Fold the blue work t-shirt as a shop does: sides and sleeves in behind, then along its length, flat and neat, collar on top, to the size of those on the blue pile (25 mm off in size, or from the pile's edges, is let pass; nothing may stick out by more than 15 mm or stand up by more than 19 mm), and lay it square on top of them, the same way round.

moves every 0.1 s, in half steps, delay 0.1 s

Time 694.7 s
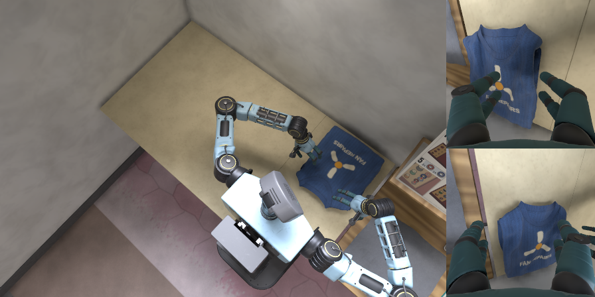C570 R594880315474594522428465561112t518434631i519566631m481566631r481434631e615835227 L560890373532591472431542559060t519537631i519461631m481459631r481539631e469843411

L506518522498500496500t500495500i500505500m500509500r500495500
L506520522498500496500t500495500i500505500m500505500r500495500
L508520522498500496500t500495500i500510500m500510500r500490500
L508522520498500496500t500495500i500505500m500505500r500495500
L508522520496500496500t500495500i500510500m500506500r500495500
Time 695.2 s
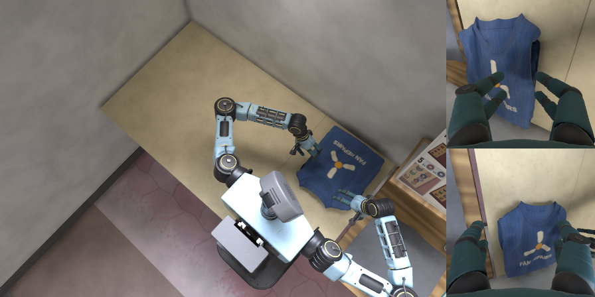C570 R594880315474594522428465561112t518434631i519566631m481566631r481434631e615835227 L561894378534590471432544558046t519530631i519468631m481469631r481532631e468845410

L506522518t500495500i500505500m500506500r500495500
L506522518498500496500t500495500i500505500m500506500
L506520514498500496500t500495500i500505500m500506500r500495500
L506522512t500495500i500505500m500505500r500495500
L504522508r500495500
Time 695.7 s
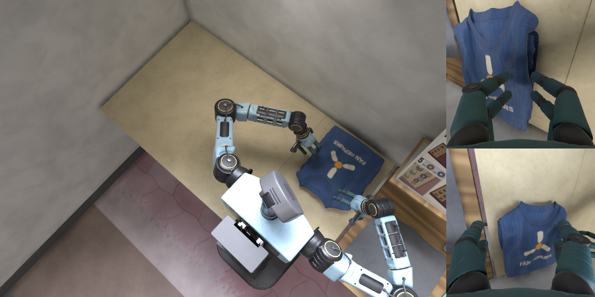C570 R594880315474594522428465561112t518434631i519566631m481566631r481434631e615835227 L563899381536588469433547557029t519522631i519477631m481478631r481524631e468847410

L504520506t500493498i500511497m500512496r500489497
L502520502t500487495i500520493m500521492r500480493
L502520500t500501500i500499500m500499500r500500501
L502520498i500494502r500505502e504500500
L502520498
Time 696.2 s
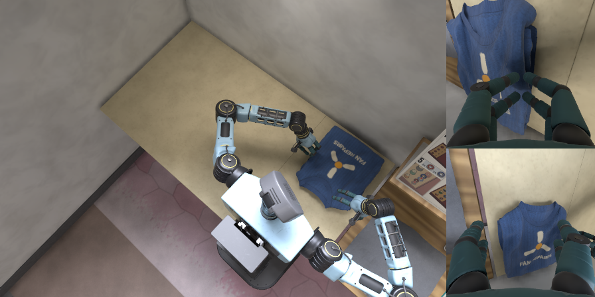C570 R594880315474594522428465561112t518434631i519566631m481566631r481434631e615835227 L564903382536588469433548557003t519511628i519492627m481493627r481509628e468849409

L502520498
L502520496
L502522496
L502522496
L502522496
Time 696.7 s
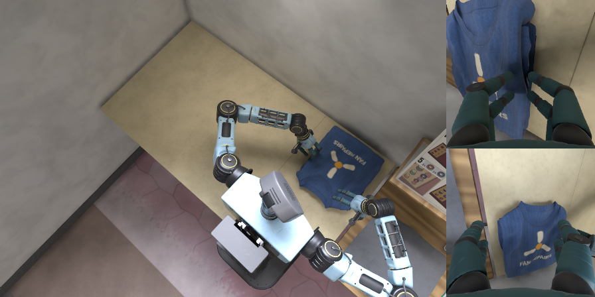C570 R594880315474594522428465561112t518434631i519566631m481566631r481434631e615835227 L565907382536588469433548557022t519519631i519481631m481482631r481519631e469850409

L504520496
L504520496
L504520494
L502520494502500502500
L502520494
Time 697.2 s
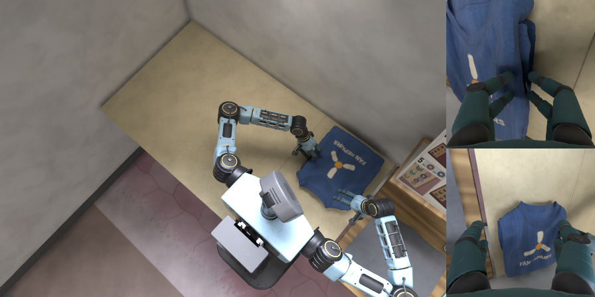C570 R594880315474594522428465561112t518434631i519566631m481566631r481434631e615835227 L566911381536588469433548557022t519519631i519481631m481481631r481519631e471851408

L502514496
hold
hold
hold
hold
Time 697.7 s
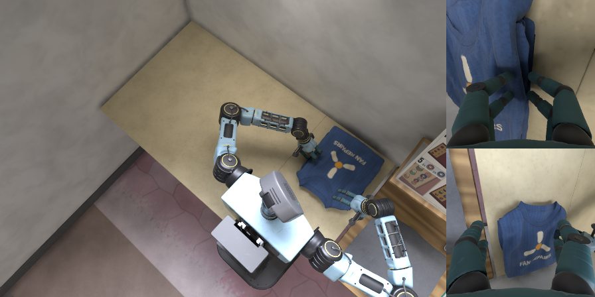C570 R594880315474594522428465561112t518434631i519566631m481566631r481434631e615835227 L567914381536588469433547558022t519519631i519481631m481481631r481519631e472853408

hold
hold
hold
hold
hold
Li500499500
hold
hold
hold
hold
hold
Lr500501500
hold
Li500500501r500501501
hold
Lr500499500
hold
hold
hold
hold
Li500500499
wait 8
Lt500501500i500499500m500498500r500501499
L496496500498500498500
L494494502t500503500i500497500m500497500r500503500
L494490504498500496500
L494488504498500496500t500503500i500496500m500497500r500504500
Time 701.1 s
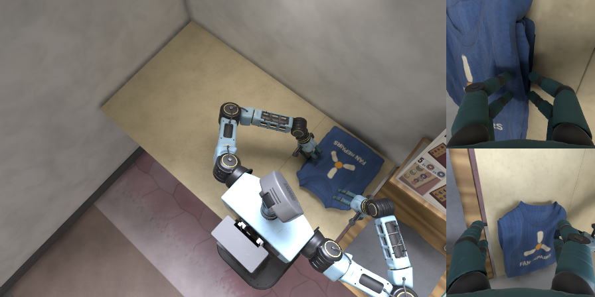C570 R594880315474594522428465561112t518434631i519566631m481566631r481434631e615835227 L566914381536588469433548557024t519520631i519480631m481480631r481520630e472852408

L494486504t500502500r500503500
L494486504498500498500t500504500i500496500m500496500r500504500
L494484502t500503500
L494482502t500504500i500496500m500495500r500504500
L494480502
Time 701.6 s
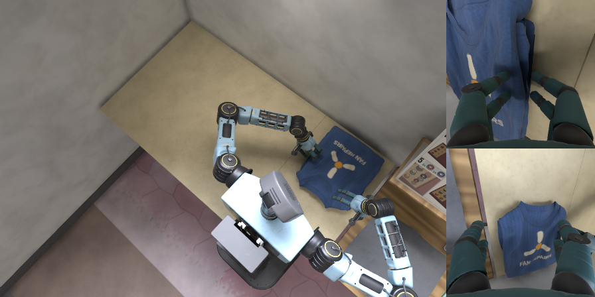C570 R594880315474594522428465561112t518434631i519566631m481566631r481434631e615835227 L566911382538587468434549557034t519525631i519475631m481475631r481525631e470852408

L494478502t500505500i500495500m500495500r500505500
L492476500
L492474498t500506500i500494500m500494500r500506500
L490470496502500502500
L490468494t500505500i500494500m500494500r500506500
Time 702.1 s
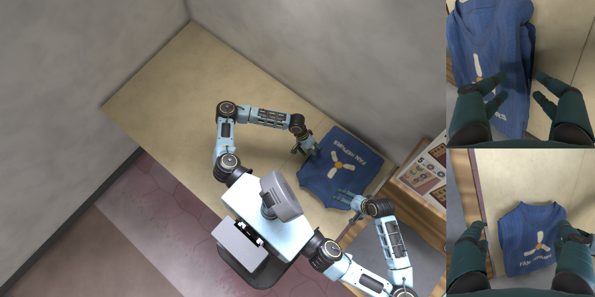C570 R594880315474594522428465561112t518434631i519566631m481566631r481434631e615835227 L565907382538587468434550557045t519531631i519470631m481470631r481530631e468850409

L490466492504500504500t500504500r500505500
L490466492504500504500t500505500i500494500m500494500r500506500
L492468490504500504500t500504500r500505500
L492468488504500504500t500505500i500494500m500494500r500506500
L494470484502500504500t500504500
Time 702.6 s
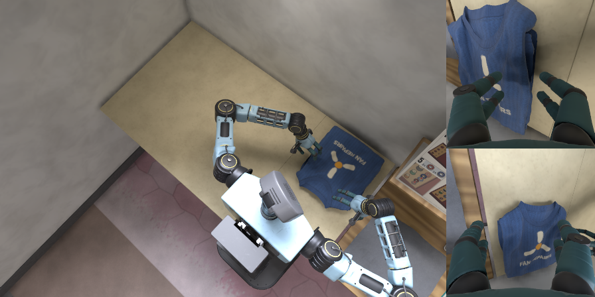C570 R594880315474594522428465561112t518434631i519566631m481566631r481434631e615835227 L563901381536588470433547558059t519538631i519463631m481462631r481537631e468848410

L494470482502500504500t500505500i500495500m500495500r500505500
L494472482502500504500t500504500i500496500m500496500r500504500
L494472480t500505500i500495500m500495500r500505500
L492474480502500504500t500504500i500495500m500495500r500505500
L492474478t500505500i500494500m500495500r500505500
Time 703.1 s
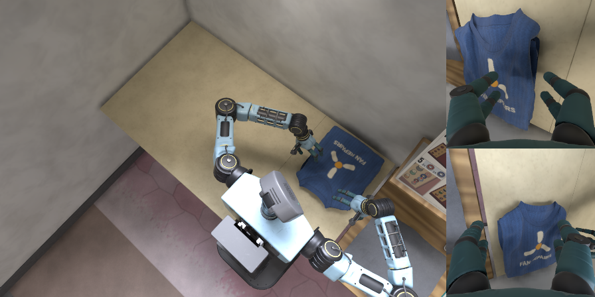C570 R594880315474594522428465561112t518434631i519566631m481566631r481434631e615835227 L562895378534590472432544558071t519544631i519457631m481456631r481544631e469845410

L490474476502500504500t500504500m500495500r500505500
L490474474t500505500i500495500m500495500r500505500
L488474474504500502500t500504500i500496500m500496500r500505500e506480504
L488474472504500502500t500505500i500495500m500495500r500506500e506482504
L486474472504500504500i500496500m500496500r500504500
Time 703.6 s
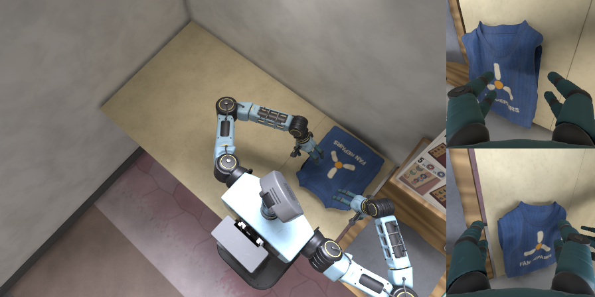C570 R594880315474594522428465561112t518434631i519566631m481566631r481434631e615835227 L560890373532591473431542559085t519551631i519450631m481450631r481550631e470843411

L486476470t500505500i500494500m500494500r500505500
L484476470502500504500
L484478468t500505500i500495500m500494500r500505500
L484476468502500502500m500496500
L482478466502500502500t500504500i500495500m500495500r500505500
